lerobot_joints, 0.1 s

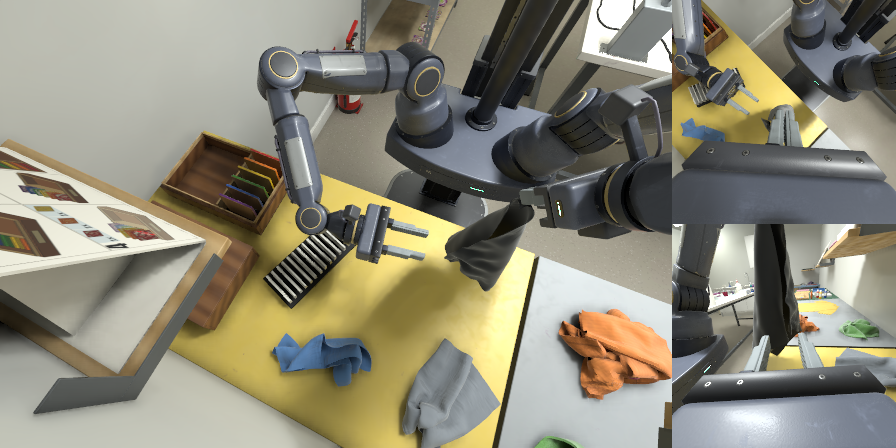R joints 41 62 52 91 24 63 -114, 471 -37 199, -18 98 -4, 98 18 0, 40. L joints -11 32 20 53 2 115 -104, 432 69 410, -37 -34 -86, -67 75 -1, 2. Torso joints 470. Base. Camera 740 -70 801, -36 -21 -91, -43 90 -4
{"right_j1.pos": 40.7, "right_j2.pos": 61.6, "right_j3.pos": 52.1, "right_j4.pos": 91.3, "right_j5.pos": 24.4, "right_j6.pos": 62.9, "right_j7.pos": -113.7, "right_grip.pos": 36, "left_j1.pos": -11.3, "left_j2.pos": 32.2, "left_j3.pos": 19.8, "left_j4.pos": 52.8, "left_j5.pos": 1.9, "left_j6.pos": 114.9, "left_j7.pos": -104.1, "left_grip.pos": 1, "t1.pos": 469.9, "forward.pos": 0.0, "left.pos": 0.0, "turn_left.pos": 0.0}

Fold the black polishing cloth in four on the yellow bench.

{"right_j1.pos": 40.7, "right_j2.pos": 61.6, "right_j3.pos": 52.1, "right_j4.pos": 91.3, "right_j5.pos": 24.4, "right_j6.pos": 62.9, "right_j7.pos": -113.7, "right_grip.pos": 36, "left_j1.pos": -11.3, "left_j2.pos": 32.2, "left_j3.pos": 19.7, "left_j4.pos": 52.8, "left_j5.pos": 1.9, "left_j6.pos": 115.0, "left_j7.pos": -104.1, "left_grip.pos": 3, "t1.pos": 469.9, "forward.pos": 0.1, "left.pos": 0.0, "turn_left.pos": 0.0}
